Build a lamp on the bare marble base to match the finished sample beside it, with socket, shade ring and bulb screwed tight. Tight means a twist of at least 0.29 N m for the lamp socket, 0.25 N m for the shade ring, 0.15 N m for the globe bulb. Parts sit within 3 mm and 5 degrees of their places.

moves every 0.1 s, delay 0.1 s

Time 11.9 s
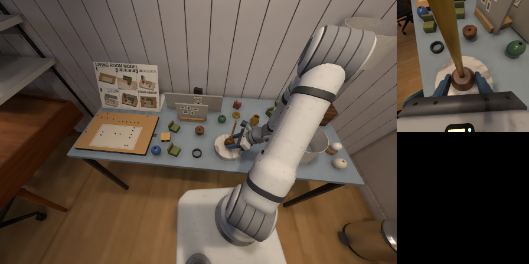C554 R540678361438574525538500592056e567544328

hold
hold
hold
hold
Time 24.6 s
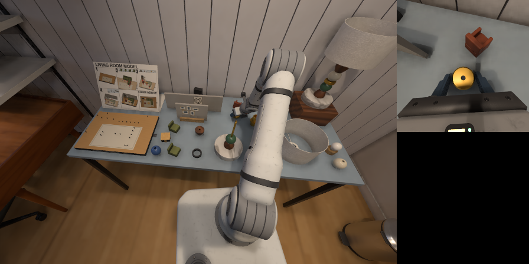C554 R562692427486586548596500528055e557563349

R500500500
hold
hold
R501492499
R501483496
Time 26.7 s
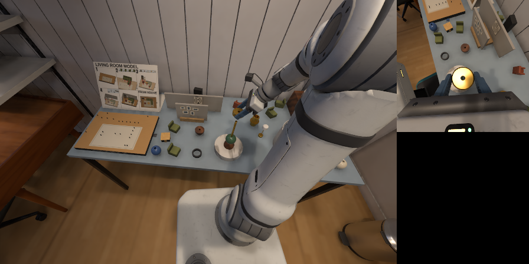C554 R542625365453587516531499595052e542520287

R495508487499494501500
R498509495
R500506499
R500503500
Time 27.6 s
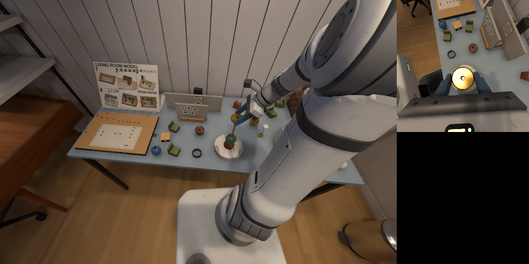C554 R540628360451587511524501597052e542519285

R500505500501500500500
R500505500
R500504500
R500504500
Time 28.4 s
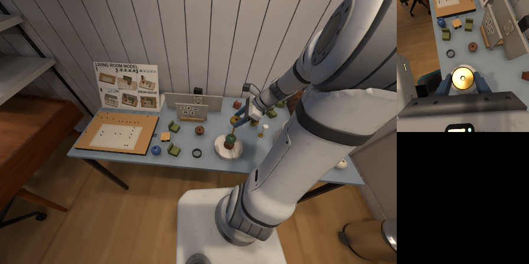C554 R540632360451586512524500597052e543520287

hold
R500500500
hold
hold
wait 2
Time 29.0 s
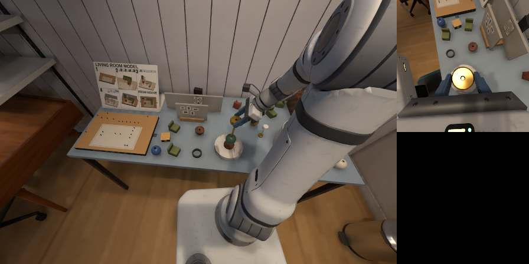C554 R540632360451586512524500597052e543520288

hold
R500499499
R501498499
hold
R500500500
R500502500
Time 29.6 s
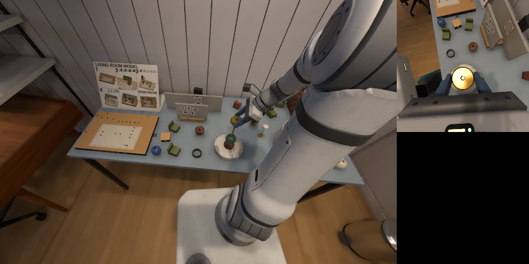C554 R540632360451586512524500597052e543520287

R500503500
R500503500
hold
hold
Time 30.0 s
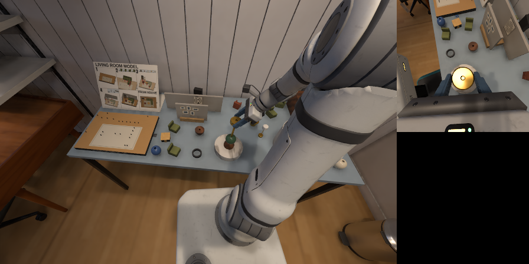C554 R540633360451586512524500597052e543520288

hold
R501507500
R501517500
R500530500
R500537500
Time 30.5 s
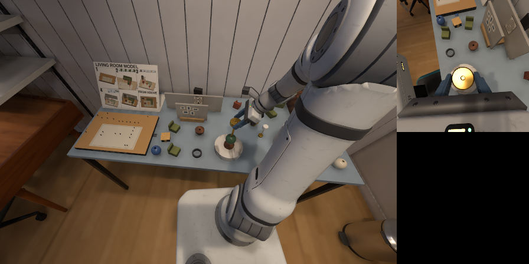C554 R540636360451586512524500597052e544521291

R500539500
R501535500
R500529499500500499500
R500523499
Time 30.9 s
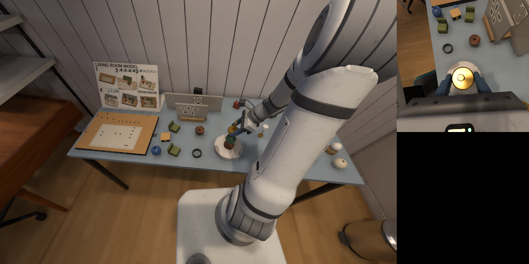C554 R540651360451586512524500597052e549525303

R500515500
R500510500500500500510
hold
hold
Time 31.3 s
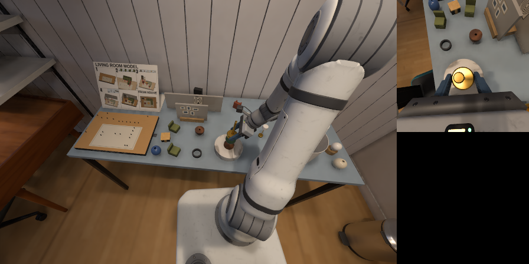C554 R540659360452587512524500597052e551528309

hold
hold
hold
R507496498500500500518
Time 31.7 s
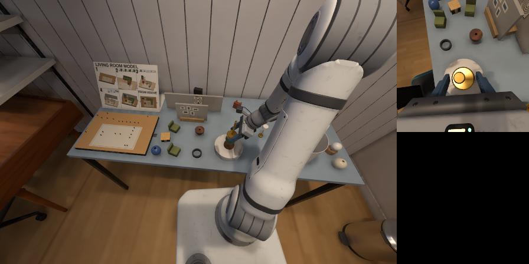C554 R540659360452587512523500597062e551528309

R516490496
R530483492
R541480490
R553481487500502500500
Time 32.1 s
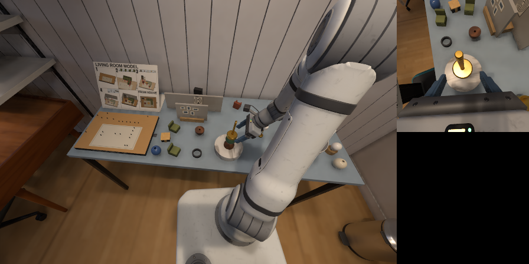C554 R548654358452587512524500597080e553526305

R562485486499505500500
R567492485499507500500
R568497485500508500500
R568500485500508499500
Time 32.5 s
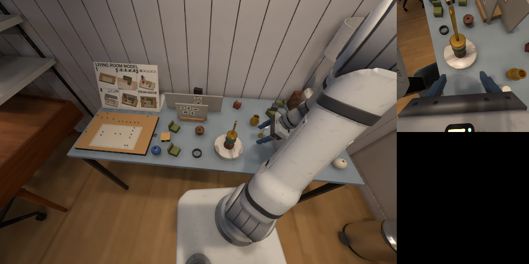C554 R573649353452586515531500595080e561526299

R568500485499508499500
R569500486499509499500
R569501486500510500500
R569501485500510500500
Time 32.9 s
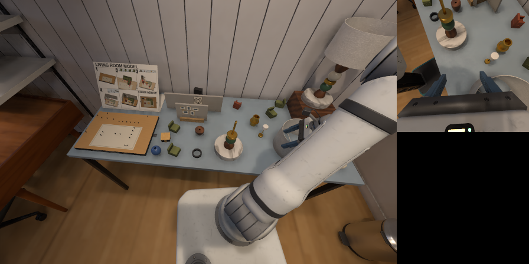C554 R601649347455587521542500591080e573530297

R568501485500510500500
R568501486500510499500
R568501486500510499500
R569503486499510500500
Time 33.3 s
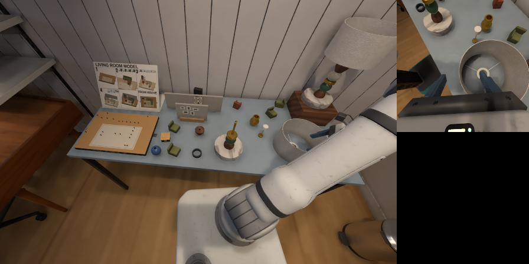C554 R629649342458586527554500584080e588537295

R569506486499510500500
R568511486500510499500
R566515486500510499500
R564520487500509500500
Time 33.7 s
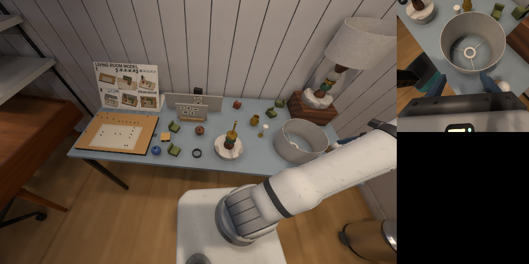C554 R657652336462587533565500576080e603548292

R562525488500509500500
R555529490500508499500
R546530492501506499500
R532530497501504499500
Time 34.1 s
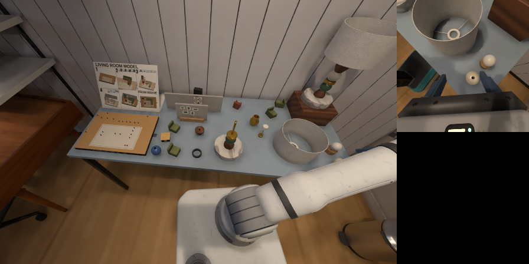C554 R680662332466587536574501568080e618566290

R520529500500504499500
R509522502
R502515503500501500500
R500507502
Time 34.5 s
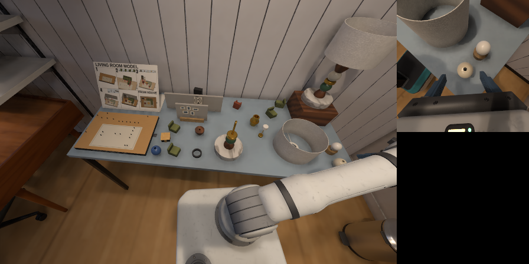C554 R688672331468587538576500565080e625579290

R499503501
hold
hold
R498508505
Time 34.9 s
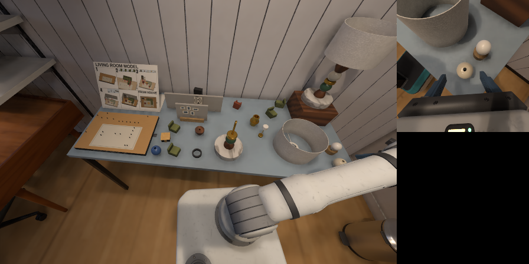C554 R688673332468587538576500565080e626580290

R497517509
R495526511
R496529510
R495527508
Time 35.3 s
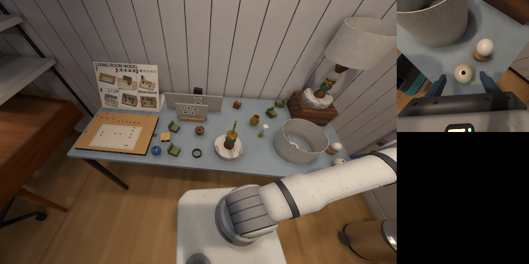C554 R686681335467587538576500565080e627583292

R496522507500500499465
R497515504
R498509502
R500504501
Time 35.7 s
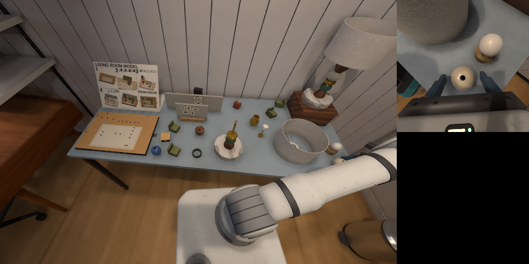C554 R685689337468587538576500565076e628588294

hold
R500500500
hold
hold
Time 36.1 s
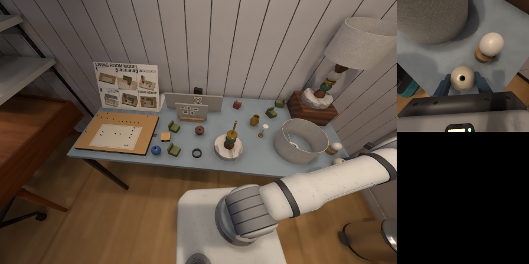C554 R685690338468587538576500565055e628588294

hold
R501492499
R501482498
R498466497
R493454497
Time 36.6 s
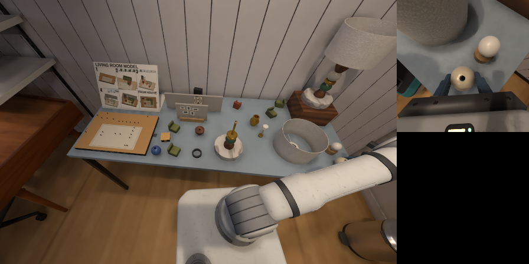C554 R685685337468587538576500565055e627586294

R485444500500498500500
R477440502500496501500
R470439505500495501500
R466440505500495501500
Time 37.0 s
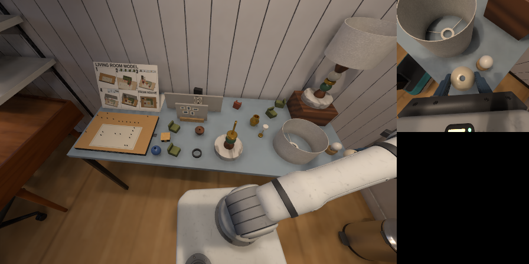C554 R678663337467587537574500567055e620570293

R462442507500494501500
R459445508500494500500
R454451509500494500500
R448457509500494501500
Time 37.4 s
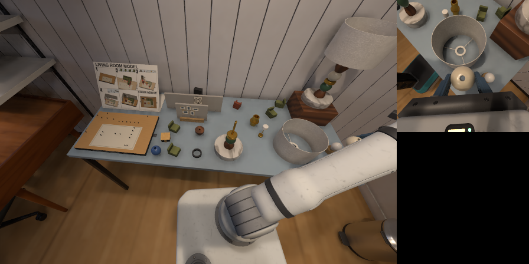C554 R662640340465587535569499572055e606551292

R441467510500493501500
R437476512500493501500
R434485513500493501500
R433490513500493501500
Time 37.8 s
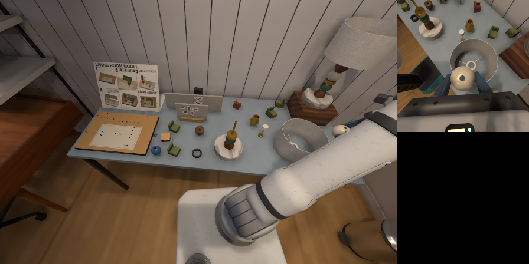C554 R638627344462587531563499578055e588535291

R433493513500493501500
R432494512500493500500
R432494512500493500500
R432494513500494501500
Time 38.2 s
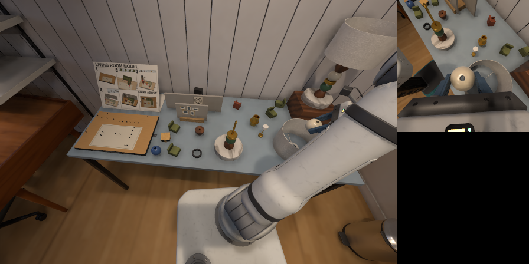C554 R611624348459587527555500584055e570526290

R432494513500494501500
R433494513500494501500
R432494513500494501500
R433494513500494501500
